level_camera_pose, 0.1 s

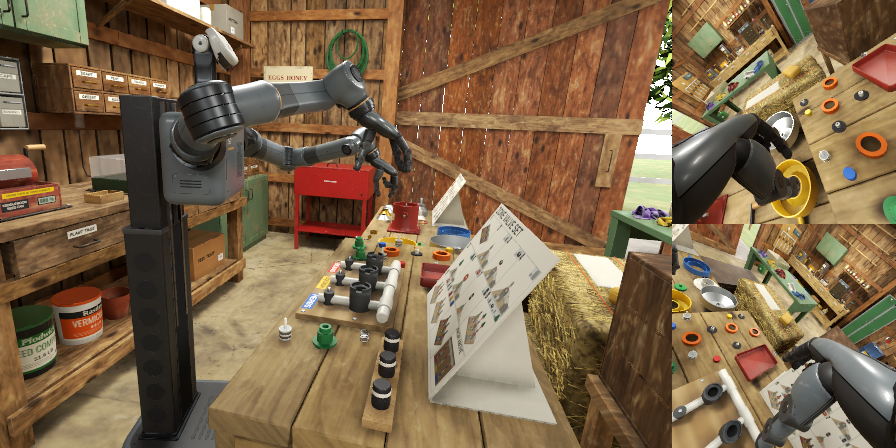R 116 95 980, 1 100 -1, 98 -1 19, 96, tips 17 -13 122, 29 106 123, 6 107 125, -18 107 121. L 196 240 1436, -1 100 1, -100 -1 4, 16, tips 17 -21 123, 25 -64 124, 6 -44 75, -13 -40 67. Base. Camera 431, 1 25 97, 100 -4 0
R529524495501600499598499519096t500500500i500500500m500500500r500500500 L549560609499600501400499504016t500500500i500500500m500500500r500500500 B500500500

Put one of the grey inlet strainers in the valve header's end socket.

R529524495501600499598500519096 L556570604500600500400500506014t500496500i500498501m500500501r500500501
